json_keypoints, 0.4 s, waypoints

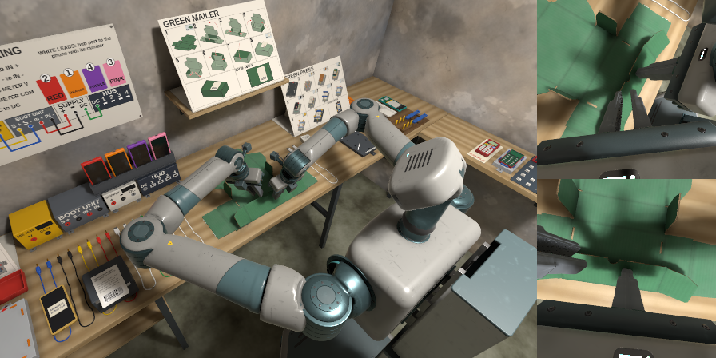R 556 -36 37, 35 0 -94, 1 -100 0, 0. L 574 46 95, 4 -43 -90, -80 -55 22, 18. Base. Camera -53 494 951, 55 -44 -71, -61 -79 2
{"right": {"points": [514.0, -36.9, 149.4, 556.3, -26.3, 37.1, 556.5, -46.3, 37.1]}, "left": {"points": [568.6, 97.7, 203.0, 558.4, 35.9, 98.8, 588.9, 56.9, 90.3]}, "base": [0.0, 0.0, 0.000]}

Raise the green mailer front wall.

{"right": {"points": [515.6, -37.8, 143.3, 556.2, -26.6, 30.5, 556.4, -47.1, 30.4]}, "left": {"points": [542.6, 122.0, 203.3, 527.4, 64.2, 96.8, 570.3, 79.2, 92.3]}}
